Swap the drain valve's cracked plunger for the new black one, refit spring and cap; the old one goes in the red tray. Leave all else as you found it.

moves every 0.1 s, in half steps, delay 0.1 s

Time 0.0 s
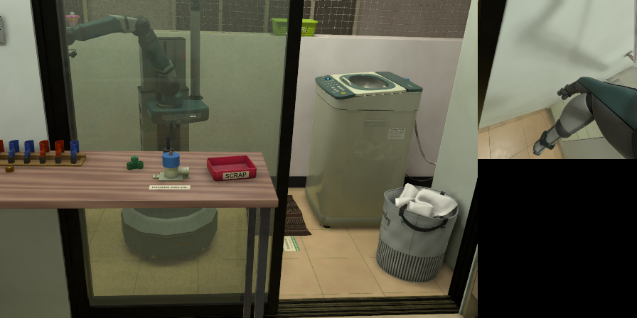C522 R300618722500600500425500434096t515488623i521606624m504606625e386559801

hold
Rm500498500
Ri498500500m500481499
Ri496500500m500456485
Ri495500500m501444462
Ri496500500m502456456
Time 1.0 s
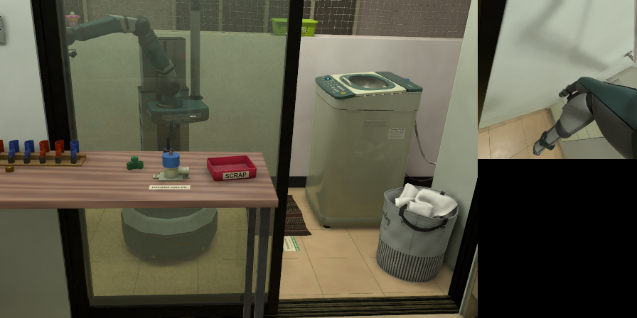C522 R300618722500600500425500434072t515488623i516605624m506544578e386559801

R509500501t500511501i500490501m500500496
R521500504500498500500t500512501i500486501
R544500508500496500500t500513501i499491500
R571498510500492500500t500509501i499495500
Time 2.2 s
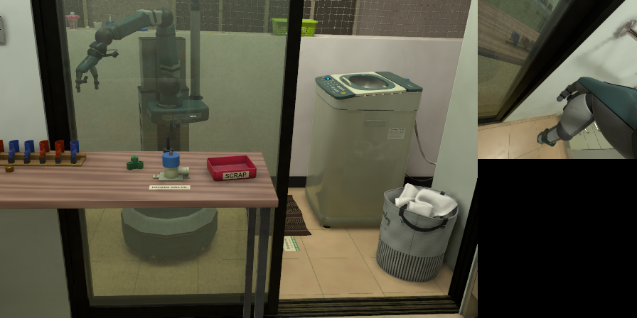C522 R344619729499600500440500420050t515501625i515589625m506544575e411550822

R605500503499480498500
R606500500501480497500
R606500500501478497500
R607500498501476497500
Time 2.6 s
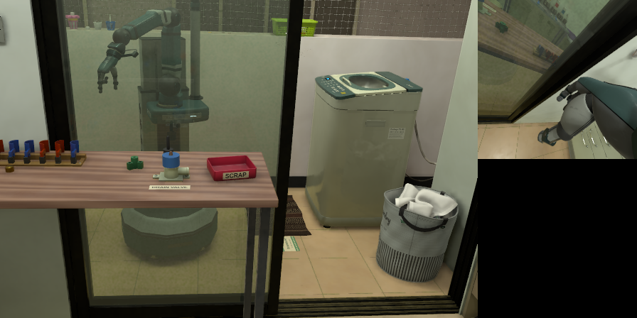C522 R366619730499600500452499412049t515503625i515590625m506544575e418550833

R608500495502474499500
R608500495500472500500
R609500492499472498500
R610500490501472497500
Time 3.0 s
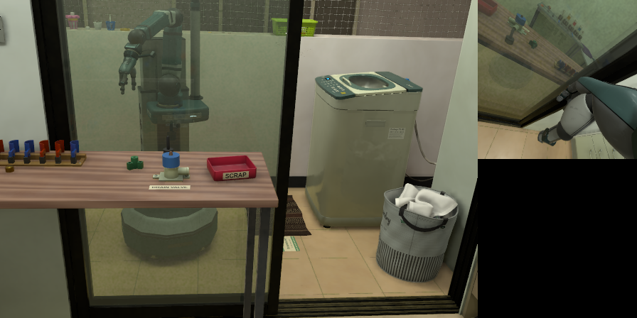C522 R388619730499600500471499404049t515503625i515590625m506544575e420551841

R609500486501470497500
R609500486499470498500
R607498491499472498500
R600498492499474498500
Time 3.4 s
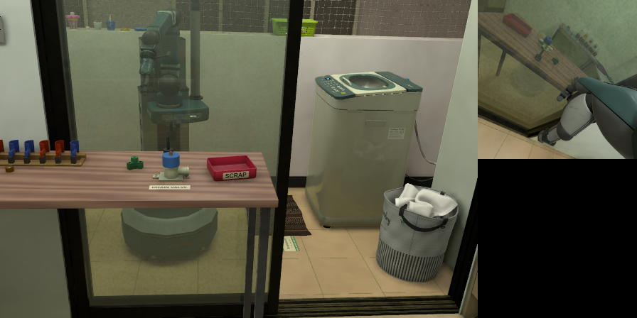C522 R413619728499600500495500400049t515503625i515590625m506544575e416551844

R583500492499478498500
R558500494502486499500
R533500497502492499500
R516500498
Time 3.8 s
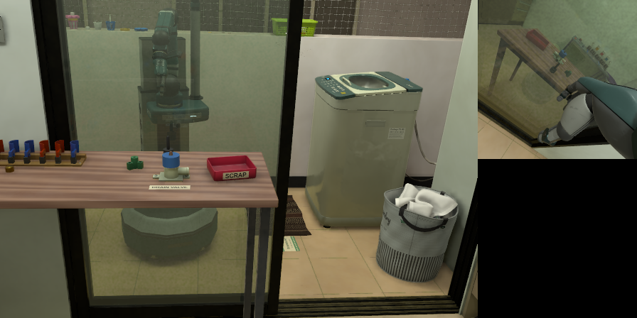C522 R425619727500600500507500400049t515503625i515590625m506544575e414551843

hold
hold
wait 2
B500500501
B502500506
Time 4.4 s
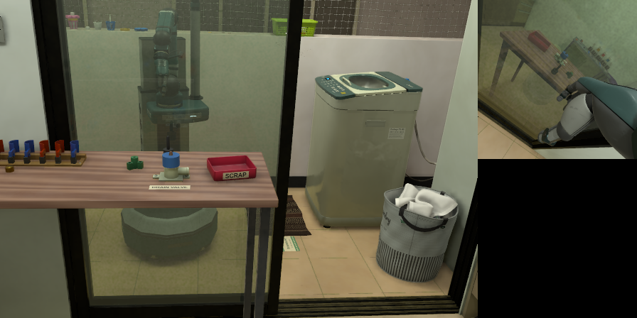C522 R426619727500600500507500400049t515503625i515590625m506544575e414551842

B504500516
B507500527
B510500538
R502500499 B512501547
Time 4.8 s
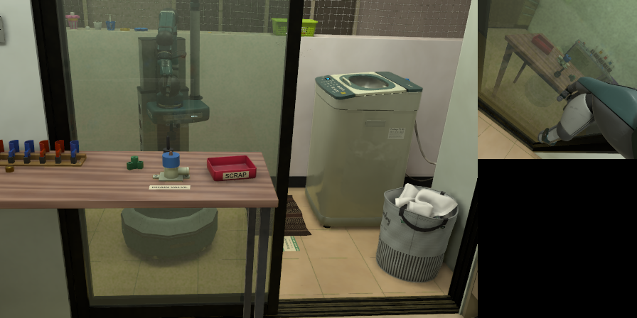C522 R433619726500600500513500401049t515503625i515590625m506544575e415551840

R502500499 B514501555
B516501562
B518501568
R503500501 B520501573
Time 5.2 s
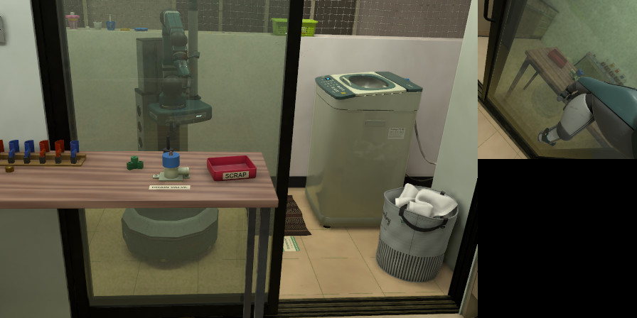C522 R452619726500600500527500404049t515503625i515590625m506544575e417551836

B521501576
B521502579
B520502580
B520502577
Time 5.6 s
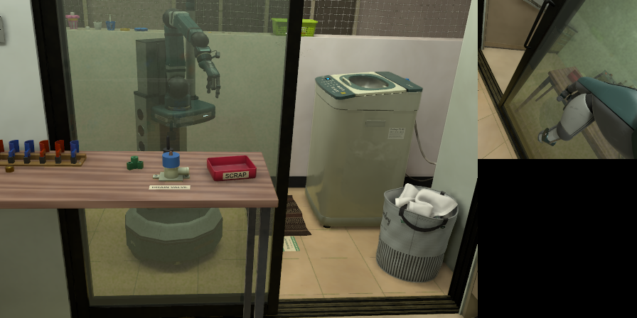C522 R486619732500600500552500414049t515503625i515590625m506544575e423551829

B520502573
B519501570
B517501565
B515501559
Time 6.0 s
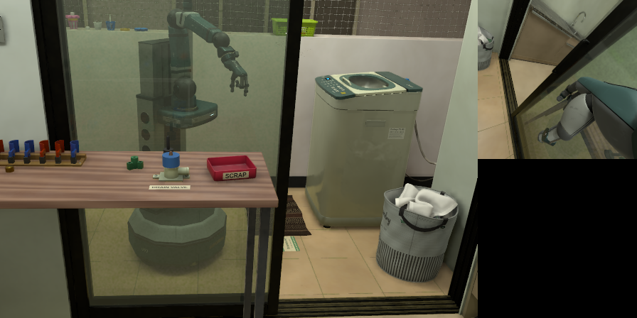C522 R509619743500600500567500426049t515503625i515590625m506544575e428551825

R500500500 B513501551
B511501542
B509501533
B506501523
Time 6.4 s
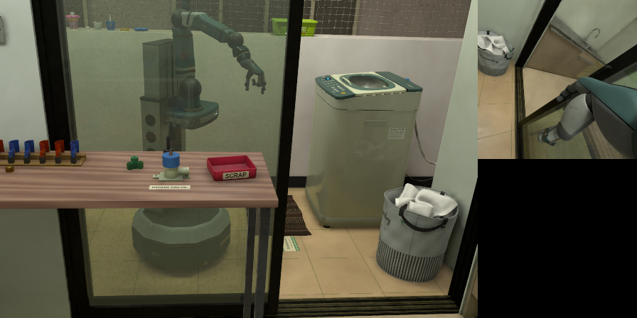C522 R526619754500600500578500438049t515503625i515590625m506544575e433551823

R499500498 B503500512
B503500504
B511500502
B523501503
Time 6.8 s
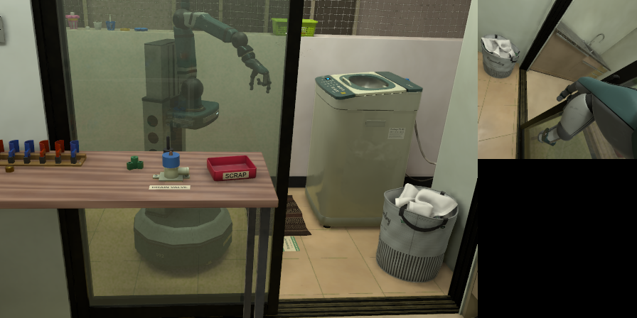C522 R531619758500600500581500442049t515503625i515590625m506544575e436551822

R504502498500500500500 B534501504
B544500504
B553500505
B559501509
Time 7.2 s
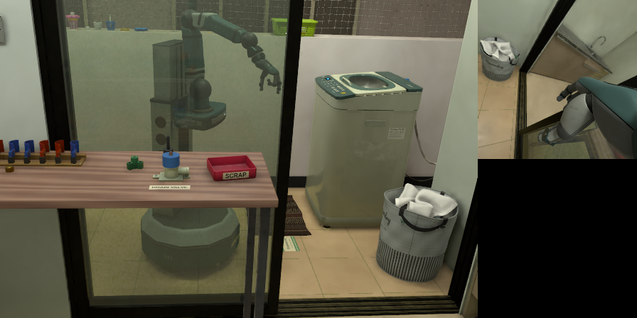C522 R544619755500600500582500443049t515503625i515590625m506544575e447551818

B562501511
B564501510
B564501509
B561501509
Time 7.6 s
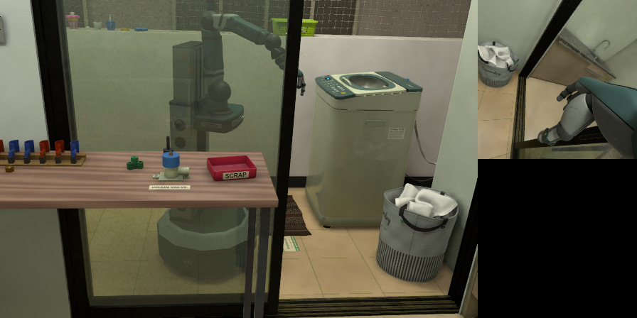C522 R572619750500600500584500445049t515503625i515590625m506544575e473551810

B555501508
B548500507
B539500505
B528500505
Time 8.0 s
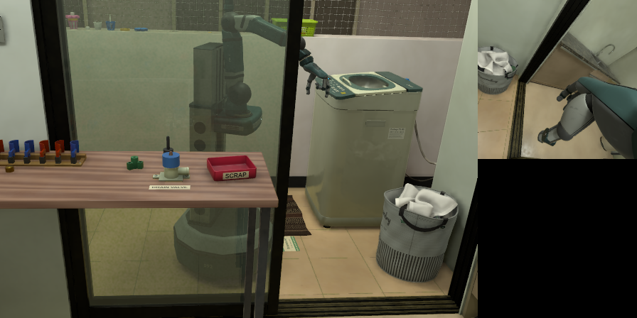C522 R600619745500600500585500448049t515503625i515590625m506544575e500551802

B516500504
hold
hold
hold
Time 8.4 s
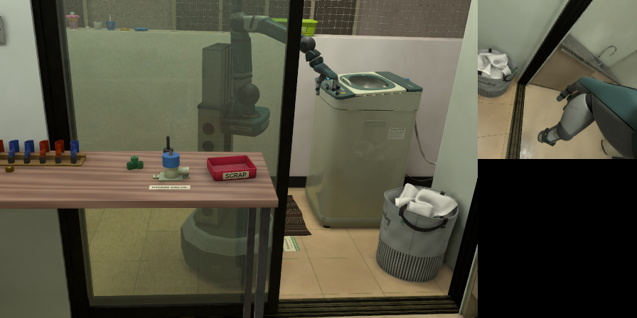C522 R606619744500600500586500448049t515503625i515590625m506544575e504551801

hold
hold
hold
hold
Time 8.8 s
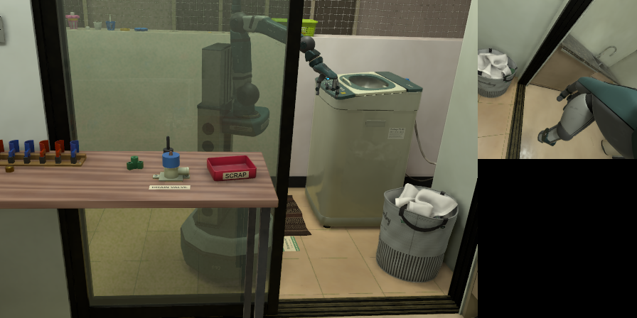C522 R606619745500600500586500448049t515503625i515590625m506544575e504551801

hold
B501500500
B508500501
B519500502
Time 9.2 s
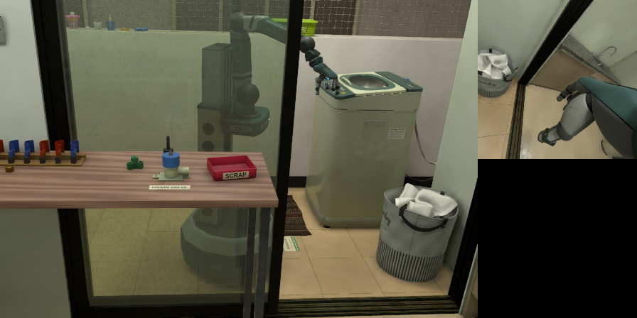C522 R606619745500600500586500449049t515503625i515590625m506544575e505551801

B531500503
B541500503
B550500504
B557500506
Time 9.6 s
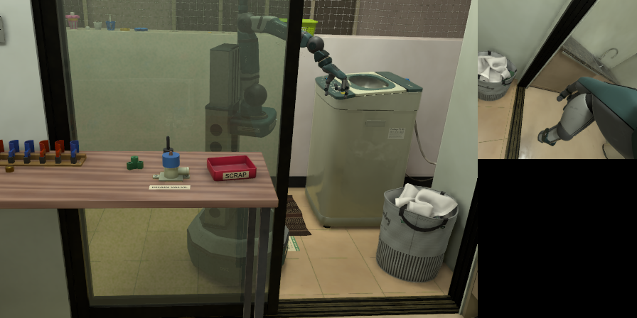C522 R621619743500600500587500450049t515503625i515590625m506544575e522551797

B562500507
B564500508
B564500508
B563500509
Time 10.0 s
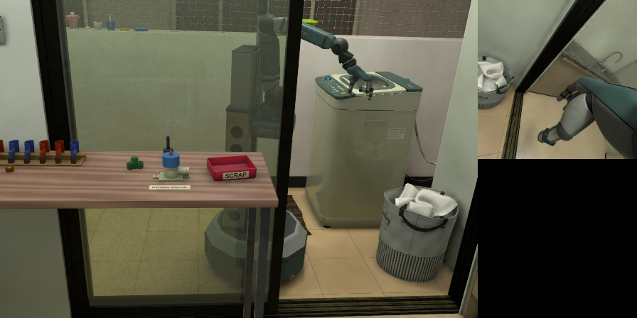C522 R649619739500600500588500452049t515503625i515590625m506544575e549551791

B559500508
B552500507
B543500506
B533500505
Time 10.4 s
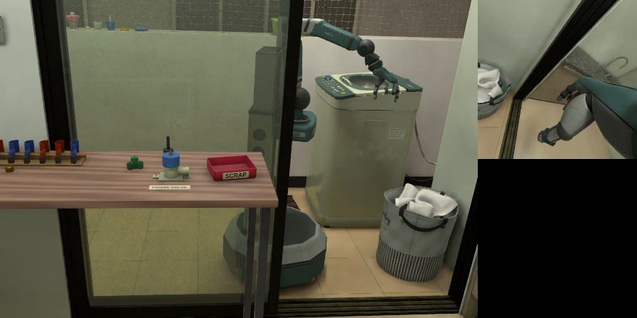C522 R672619736500600500588500453049t515503625i515590625m506544575e567551787

B523500503
B511500502
B504500498
B504500492
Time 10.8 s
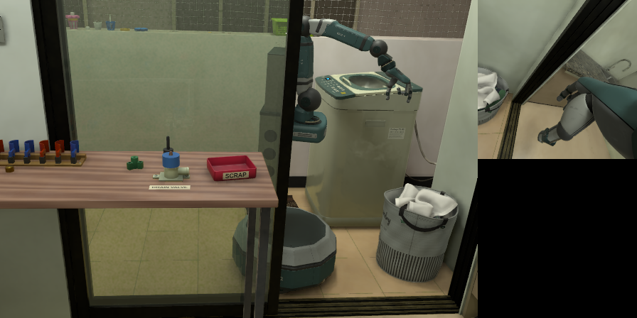C522 R683619735500600500589500454049t515503625i515590625m506544575e578551785

B509500484
B515500476
B520500469
B524499462
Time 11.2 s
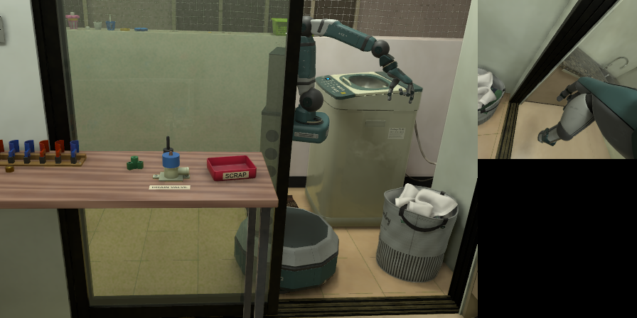C522 R684619730500600500587500451049t515503625i515590625m506544575e581551784

R501500497 B527499455
B531499450
B535498445
B539498438
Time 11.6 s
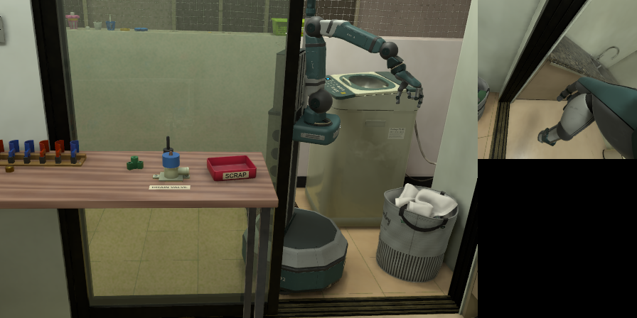C522 R688619713500600500580500440049t515503625i515590625m506544575e593551780

R499502498 B542498435
B544497431
B546497426
B549496423
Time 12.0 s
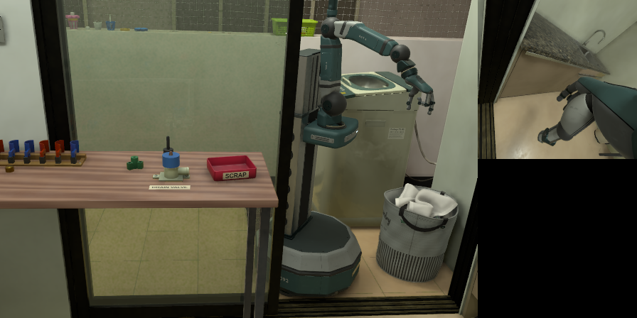C522 R690619687500600500566500425049t515503625i515590625m506544575e610551772

R502506488 B551496420
B552496420
R495508487502500499500 B553496419
B553496419
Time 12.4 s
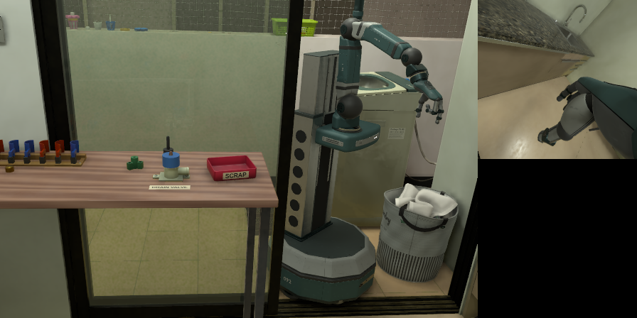C522 R686619653499600500543500409049t515503625i515590625m506544575e634550751

B553495420
B553494422
R451502485 B551494422
B550494428
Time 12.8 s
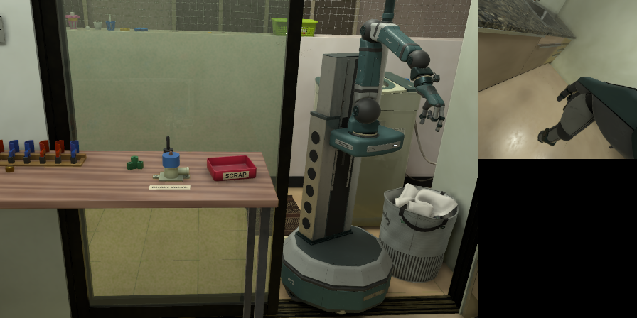C522 R668617626501600499517498401049t515503625i515590625m506544575e647550729

B548495430
B545495434
B540495438
B538496443
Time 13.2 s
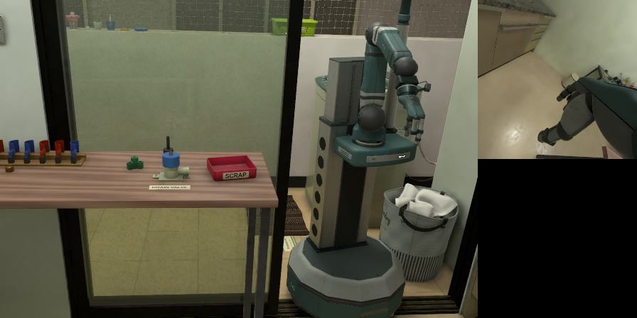C522 R647620598501600500495500400049t515503625i515590625m506544575e653551713

R501498497 B535496451
B534496454
B530496464
B525497473
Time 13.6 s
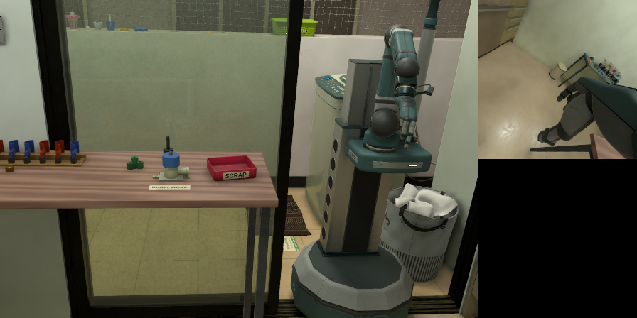C522 R636619586499600500478500402049t515503625i515590625m506544575e655551700

B520497480
B516497486
R491502499 B511498490
B506498494
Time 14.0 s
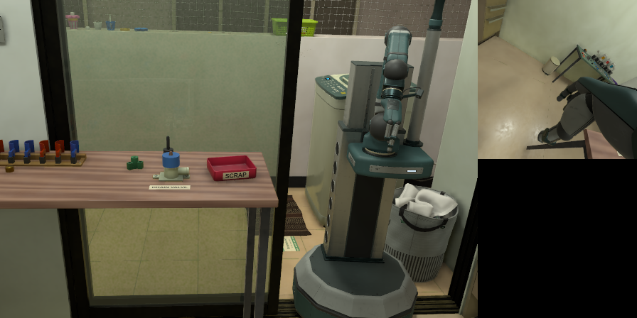C522 R623619578500600500469500405049t515503625i515590625m506544575e655551689

B503498497
B505498499
B514498499
B525498501
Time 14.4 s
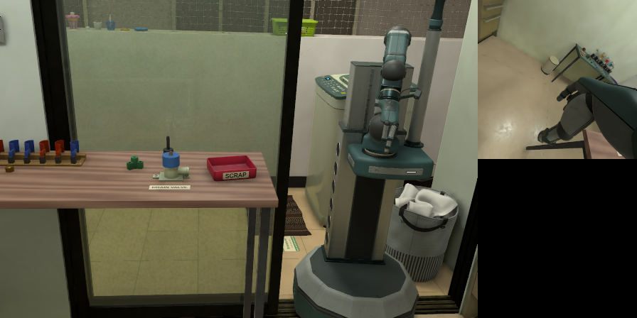C522 R622619577500600500468500405049t515503625i515590625m506544575e655551688

B535498508
B543499514
B550500515
B557500514
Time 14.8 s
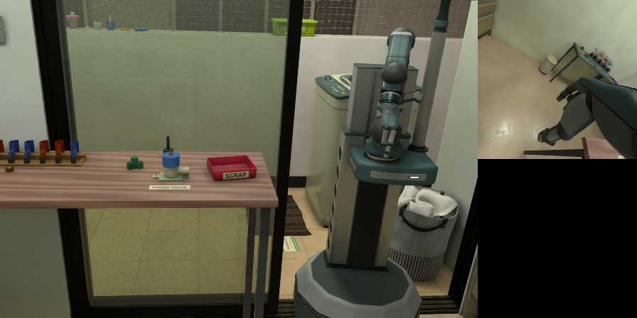C522 R620619560500600500467500406049t515503625i515590625m506544575e655551669

B564500508
B566501509
B567501509
B567502507
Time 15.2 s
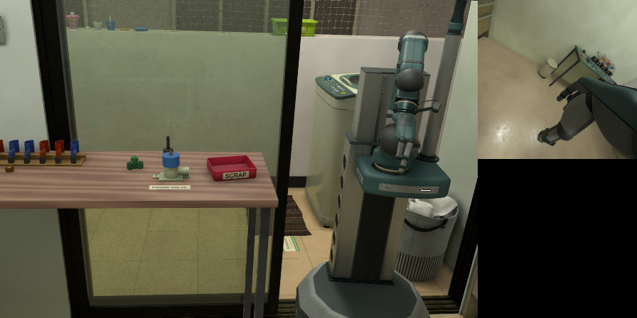C522 R621619535499600500467500406049t515503625i515590625m506544575e655552650

B566502507
B562502505
B557502503
B551502502
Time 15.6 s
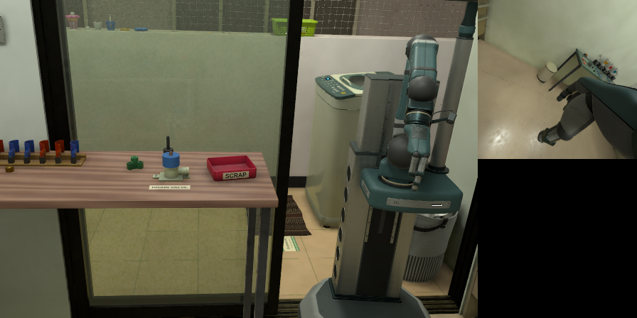C522 R620618509500600499468499405049t515503625i515590625m506544575e653551621

B544502500
B535502499
B525502498
B516502497
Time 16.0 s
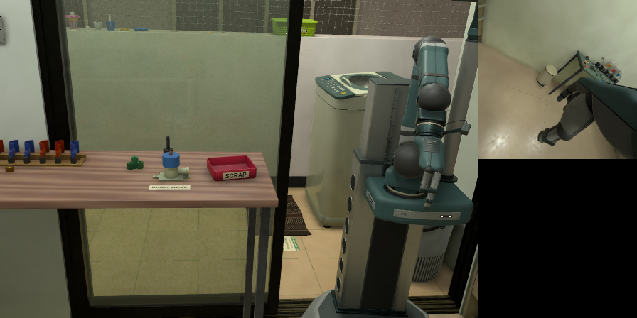C522 R619619487500600500469500405049t515503625i515590625m506544575e652551598

hold
B504501493
B509501488
B516501481
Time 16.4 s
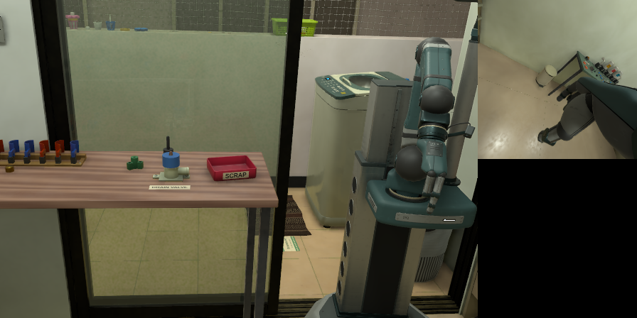C522 R618619483500600500468500405049t515503625i515590625m506544575e652551592

B522501472
B528500463
B534500455
B540499450
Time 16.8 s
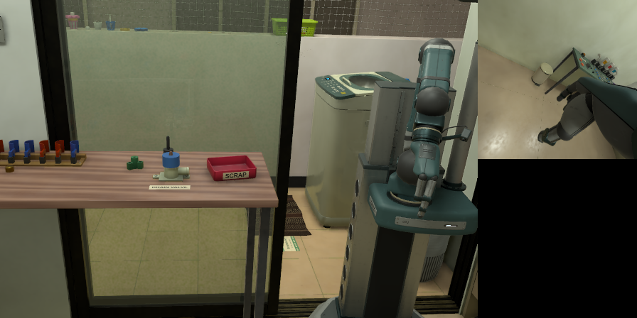C522 R610619476500600500462500408049t515503625i515590625m506544575e651551584

R497500499 B546499443
B550498436
B554497430
R498500501 B558496426
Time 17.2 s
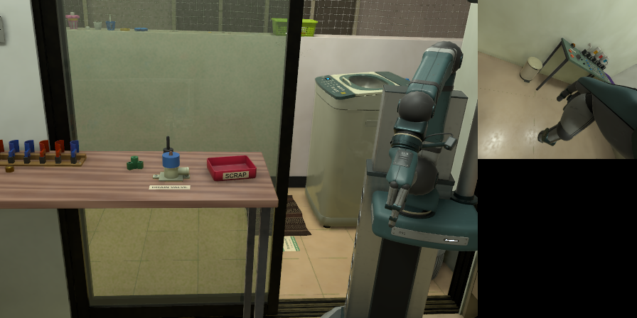C522 R591619463500600500448500414049t515503625i515590625m506544575e647551564

B562495423
B566495420
B568494419
B570494417
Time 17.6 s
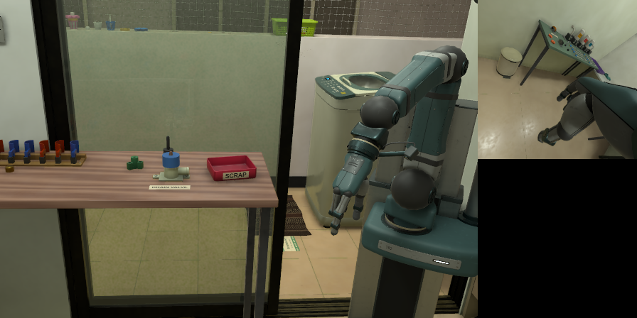C522 R560619452500600500430500428049t515503625i515590625m506544575e638551538

B571493417
B572493417
B572493417
B572493419
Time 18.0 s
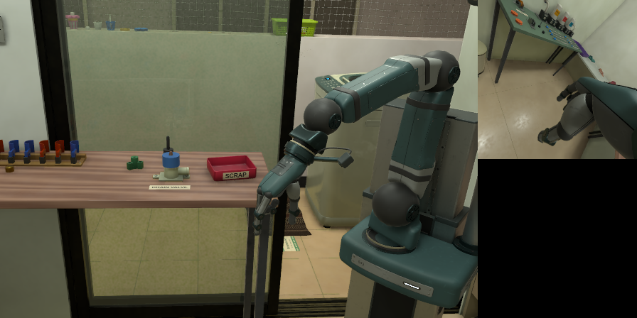C522 R517619448500600500413500451049t515503625i515590625m506544575e614551506

B572493420
B570494423
B567494426
B565494428
